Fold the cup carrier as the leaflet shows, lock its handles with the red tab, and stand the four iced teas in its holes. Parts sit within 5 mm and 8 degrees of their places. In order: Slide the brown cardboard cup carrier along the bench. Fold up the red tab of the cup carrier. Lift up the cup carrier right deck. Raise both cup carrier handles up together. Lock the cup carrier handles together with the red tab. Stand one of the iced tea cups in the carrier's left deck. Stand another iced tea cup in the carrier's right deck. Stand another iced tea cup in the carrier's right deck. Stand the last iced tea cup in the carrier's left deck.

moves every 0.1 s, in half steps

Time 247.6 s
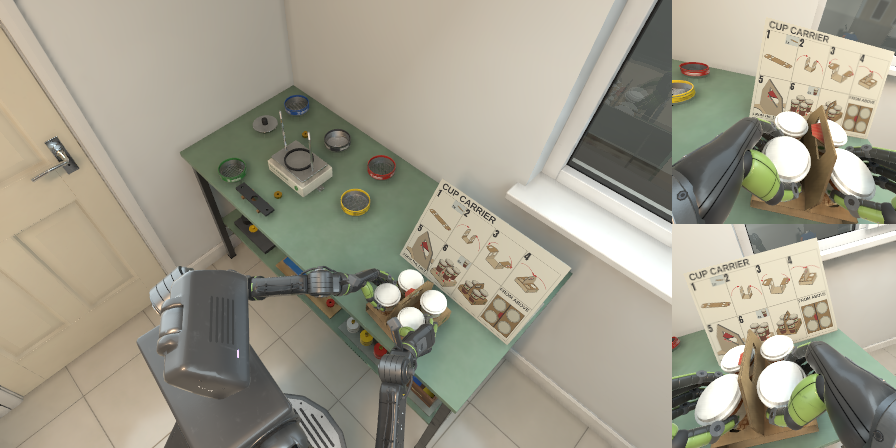C554 R546792378482568571597502523060t515509624i521584625m504584625r487579622l473581609e517782265 L530791398565567466455498411061t515489624i521413625m505414626r487418622l472416609e414782398

R498506502 L500506498
R498508502498500498500 L501508496504500503500t503480498m499507499r501501500
R496508499498500500500 L499508496
R496506499498500500500 L498506498502500500500
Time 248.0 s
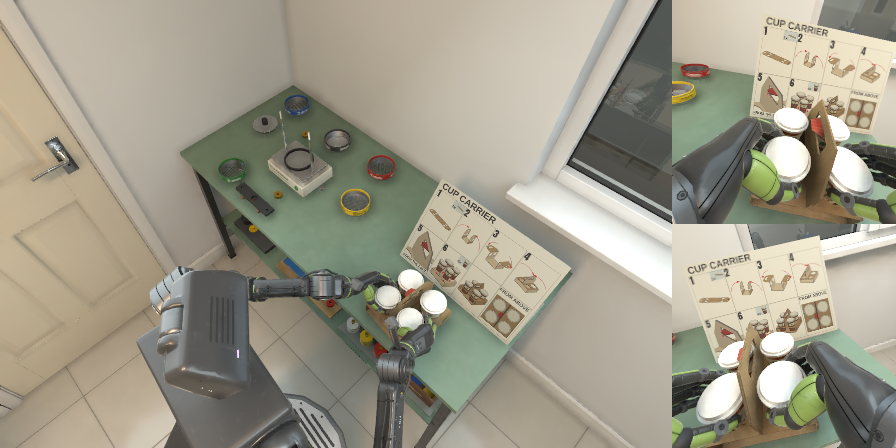C554 R545794379483570570597501523060t515509624i521584625m504584625r487579621l473581609e517782266 L531794397564570468455500411061t516489624i521413625m504415626r487419622l472416609e415782398

R498508500498500498500 L498508498
R498508500 L498510498
R498496498 L498494500
R500494498500500502500 Lt499479497i499510499
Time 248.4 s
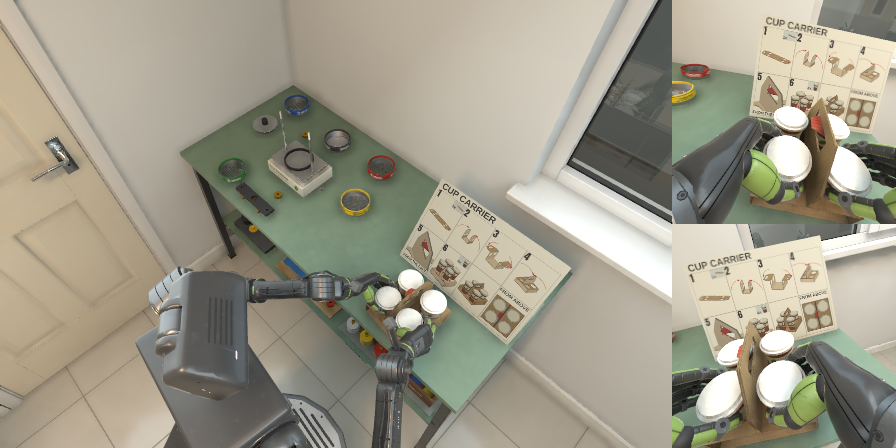C554 R545795379484571569597500523060t516509624i521584625m504584625r487579621l473581609e516783266 L531794397564570468455500411060t517489624i521414625m504415625r487419622l472416609e415783397

hold
R498496498 L498496500r500503500
hold
hold
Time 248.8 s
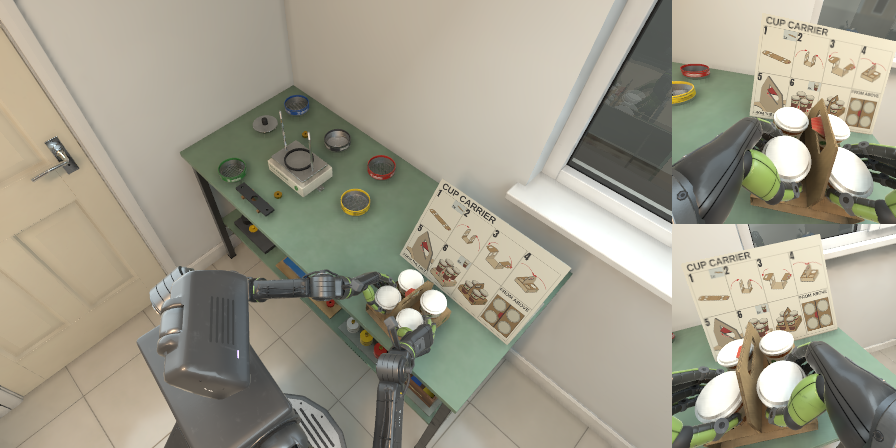C554 R545795379484570569597500523060t516509624i521584625m504584625r487579621l473581609e516783266 L531794397564570468455500411060t516489624i521414625m503415625r487419622l472416609e415783398

Lm501507499r500501500
R500500500
hold
R498504498t499522498r500498500 Lt499480497i500510500
R498506498
R498496498
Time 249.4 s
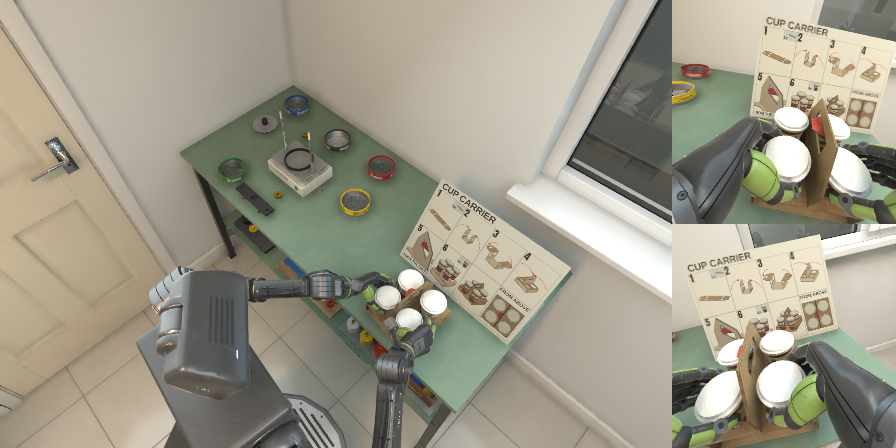C554 R545795379484570570597500523060t516509624i521584625m504584625r487579621l473581609e516783266 L531794397564570468455500411060t515489624i521414625m504415625r487419622l472416609e415782398

hold
Lt500480498r501503499
hold
hold
hold
